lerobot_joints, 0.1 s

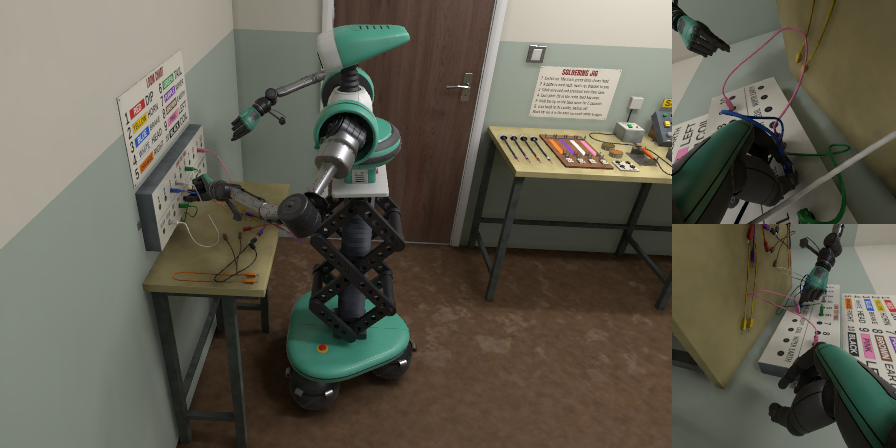R joints 32 94 -45 119 131 -21 -117, 476 -295 981, 76 0 -65, 0 100 0, 10, tips 15 29 124, 15 64 125, 7 44 74, -10 41 66, -22 39 59. L joints 39 56 -58 110 36 -13 -53, 552 119 924, 92 -4 -40, 5 100 0, 0, tips 17 -36 124, 17 -56 125, 7 -45 63, -10 -43 56, -22 -42 51. Torso joints 290. Base. Camera 36 1625 1768, 1 -85 -52, -100 -3 4
{"right_j1.pos": 31.6, "right_j2.pos": 94.4, "right_j3.pos": -45.3, "right_j4.pos": 118.5, "right_j5.pos": 131.3, "right_j6.pos": -21.5, "right_j7.pos": -116.5, "right_grip.pos": 11, "right_thumb_x.pos": 15.1, "right_thumb_y.pos": 28.8, "right_thumb_z.pos": 124.5, "right_index_x.pos": 15.4, "right_index_y.pos": 63.9, "right_index_z.pos": 125.3, "right_middle_x.pos": 6.6, "right_middle_y.pos": 43.8, "right_middle_z.pos": 73.9, "right_ring_x.pos": -10.2, "right_ring_y.pos": 40.5, "right_ring_z.pos": 65.7, "right_little_x.pos": -21.7, "right_little_y.pos": 39.1, "right_little_z.pos": 59.4, "left_j1.pos": 38.7, "left_j2.pos": 56.4, "left_j3.pos": -58.3, "left_j4.pos": 109.9, "left_j5.pos": 36.1, "left_j6.pos": -12.9, "left_j7.pos": -52.6, "left_grip.pos": 0, "left_thumb_x.pos": 16.8, "left_thumb_y.pos": -35.9, "left_thumb_z.pos": 124.2, "left_index_x.pos": 17.2, "left_index_y.pos": -56.2, "left_index_z.pos": 125.2, "left_middle_x.pos": 6.9, "left_middle_y.pos": -45.3, "left_middle_z.pos": 63.0, "left_ring_x.pos": -9.9, "left_ring_y.pos": -42.8, "left_ring_z.pos": 55.6, "left_little_x.pos": -22.0, "left_little_y.pos": -42.1, "left_little_z.pos": 50.8, "t1.pos": 289.7, "forward.pos": 0.0, "left.pos": 0.0, "turn_left.pos": 0.0}

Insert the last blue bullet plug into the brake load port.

{"right_j1.pos": 31.4, "right_j2.pos": 93.5, "right_j3.pos": -44.8, "right_j4.pos": 117.8, "right_j5.pos": 129.9, "right_j6.pos": -22.0, "right_j7.pos": -115.4, "right_grip.pos": 11, "right_thumb_x.pos": 15.4, "right_thumb_y.pos": 28.9, "right_thumb_z.pos": 124.3, "right_index_x.pos": 15.3, "right_index_y.pos": 64.4, "right_index_z.pos": 125.4, "right_middle_x.pos": 5.7, "right_middle_y.pos": 43.7, "right_middle_z.pos": 74.1, "right_ring_x.pos": -10.3, "right_ring_y.pos": 40.5, "right_ring_z.pos": 65.0, "right_little_x.pos": -21.5, "right_little_y.pos": 39.1, "right_little_z.pos": 59.5, "left_j1.pos": 41.0, "left_j2.pos": 55.6, "left_j3.pos": -59.8, "left_j4.pos": 107.6, "left_j5.pos": 37.5, "left_j6.pos": -12.0, "left_j7.pos": -53.6, "left_grip.pos": 0, "left_thumb_x.pos": 17.9, "left_thumb_y.pos": -65.3, "left_thumb_z.pos": 111.3, "left_index_x.pos": 21.1, "left_index_y.pos": -29.0, "left_index_z.pos": 111.7, "left_middle_x.pos": 6.9, "left_middle_y.pos": -45.4, "left_middle_z.pos": 63.0, "left_ring_x.pos": -10.0, "left_ring_y.pos": -42.5, "left_ring_z.pos": 55.7, "left_little_x.pos": -21.5, "left_little_y.pos": -41.7, "left_little_z.pos": 50.9, "t1.pos": 289.8, "forward.pos": 0.0, "left.pos": 0.0, "turn_left.pos": 0.0}
